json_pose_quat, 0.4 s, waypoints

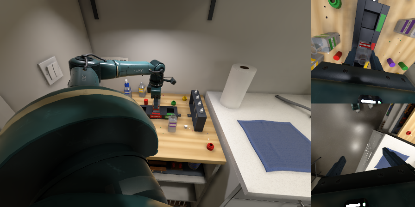R 401 -111 1240, 0 0 -100, 0 100 0, 110. L 371 584 958, 0 1 -100, -57 -82 0, 39. Base. Head 60 38. Camera 73 75 1416, 40 68 -61, 87 -50 0
{"right": {"position": [0.401, -0.111, 1.240], "rotation": [0.000, 0.001, 1.000, 0.001], "gripper": 0.110}, "left": {"position": [0.371, 0.584, 0.958], "rotation": [0.002, -0.955, 0.296, 0.003], "gripper": 0.039}, "base": [0.000, 0.000, 0.000], "head": [1.046, 0.658]}

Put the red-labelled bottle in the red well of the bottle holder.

{"right": {"position": [0.402, -0.111, 1.239]}, "left": {"position": [0.372, 0.584, 0.953], "rotation": [0.002, -0.957, 0.289, 0.002], "gripper": 0.036}}
